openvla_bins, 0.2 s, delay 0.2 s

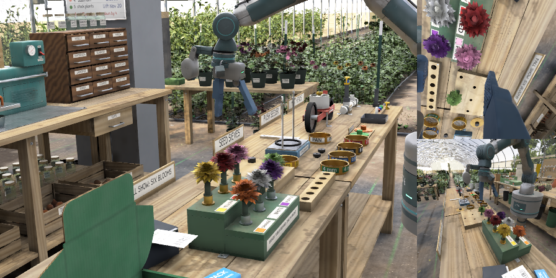R 35 -78 1608, -5 96 28, -90 -17 40, 90. Base. Camera 613, -3 -97 -23

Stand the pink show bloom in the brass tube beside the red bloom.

done
